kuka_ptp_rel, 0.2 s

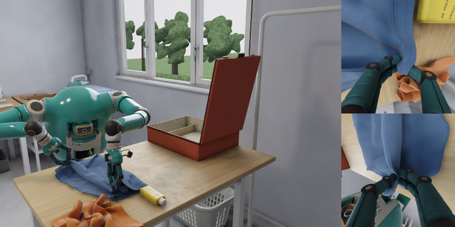R joints 75 80 -42 131 -70 67 -42, 366 -121 64, -15 54 -83, 22 -80 -56, 0, tips 0 -10 146, 12 6 147, -12 5 147. L joints 110 32 -62 58 -108 84 59, 690 33 52, 24 -7 -97, 96 19 23, 0, tips 0 10 145, 12 -1 145, -12 -2 146. Torso joints 357. Base. Camera 1745 -223 624, -87 42 -25, 44 90 -1

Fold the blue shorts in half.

R: PTP_REL {A1 -1.59, A2 0.85, A3 0.15, A4 -0.60, A5 0.37, A6 -0.69, A7 -2.21}
L: PTP_REL {A1 0.10, A2 -1.18, A3 0.03, A4 -1.97, A5 -0.28, A6 -0.43, A7 2.39}
